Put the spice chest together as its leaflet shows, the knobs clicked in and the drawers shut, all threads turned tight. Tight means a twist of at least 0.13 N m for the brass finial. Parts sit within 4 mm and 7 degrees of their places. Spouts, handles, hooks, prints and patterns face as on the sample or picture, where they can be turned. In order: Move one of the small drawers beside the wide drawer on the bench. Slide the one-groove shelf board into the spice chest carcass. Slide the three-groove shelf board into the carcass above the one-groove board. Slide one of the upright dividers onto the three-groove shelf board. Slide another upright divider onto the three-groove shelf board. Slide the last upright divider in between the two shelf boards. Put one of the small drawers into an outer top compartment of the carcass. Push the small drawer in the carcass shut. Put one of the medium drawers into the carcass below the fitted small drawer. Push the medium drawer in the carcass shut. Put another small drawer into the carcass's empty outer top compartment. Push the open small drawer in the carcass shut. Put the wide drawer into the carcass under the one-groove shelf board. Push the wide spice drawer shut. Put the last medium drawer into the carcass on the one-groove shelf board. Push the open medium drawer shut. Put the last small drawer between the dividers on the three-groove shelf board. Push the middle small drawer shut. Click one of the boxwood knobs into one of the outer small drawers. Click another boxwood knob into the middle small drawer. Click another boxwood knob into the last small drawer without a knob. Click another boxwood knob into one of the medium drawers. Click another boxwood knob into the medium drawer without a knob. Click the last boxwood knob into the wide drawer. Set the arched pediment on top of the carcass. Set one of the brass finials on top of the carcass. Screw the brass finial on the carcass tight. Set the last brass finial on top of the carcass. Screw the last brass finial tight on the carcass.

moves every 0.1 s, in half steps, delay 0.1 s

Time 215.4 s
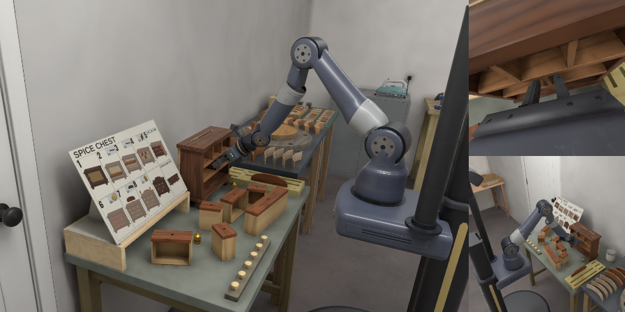C521 R491637592429564530538499592029e562525554

R544482396495496478500
R534492387493492470509
R515500415495492472500
R500504454497492480500
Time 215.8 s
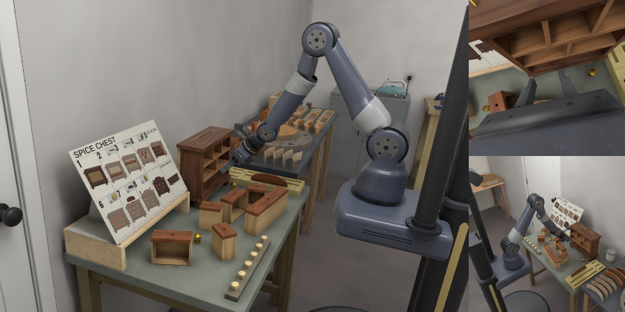C521 R500634571440576526535495594047e567514541

R495506474497494484500
R493504470496494486500
R493504468496494486500
R493504474499496484500
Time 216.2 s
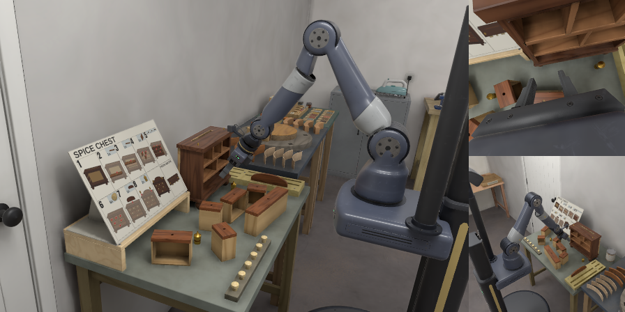C521 R499635564449583521530494595047e567512536

R495504474499496484507
R488504454497494476500
R479504427493490462509
R473500407486490454500
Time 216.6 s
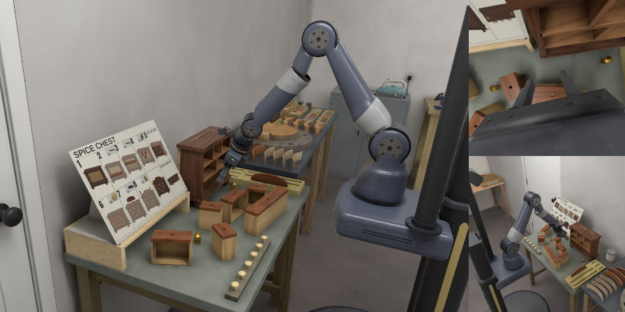C521 R497636557459589519526491596054e564513532

R474498401480492453503
R479504413481494459500
R483514427481496467500
R490520456487498480500
